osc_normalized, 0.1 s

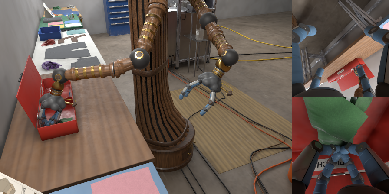R -293 -928 893, -24 -40 -89, 7 -92 40, 5, tips 0 -14 175, 10 1 173, 0 11 174, -6 -2 171. L 407 -547 990, -44 -39 -81, 69 -72 -2, 160, tips 0 89 179, 90 0 179, 0 -90 179, -90 0 179. Base. Camera 643 -1505 1599, -41 76 -51, 89 46 -3

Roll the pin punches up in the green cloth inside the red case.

[0.005, -0.001, 0.002, -0.004, 0.006, 0.000, 1.00, 0.000, 0.000, 0.000, 0.000, 0.000, 0.000, 0.000, 0.000, 0.000, 0.000, 0.000, 0.000, 0.000, 0.000, 0.000, 0.000, 0.000, 0.000, -0.63, 0.000, 0.000, 0.000, 0.000, 0.000, 0.000, 0.000, 0.000, 0.000, 0.000, 0.000, 0.000, 0.000, 0.000, 0.000]
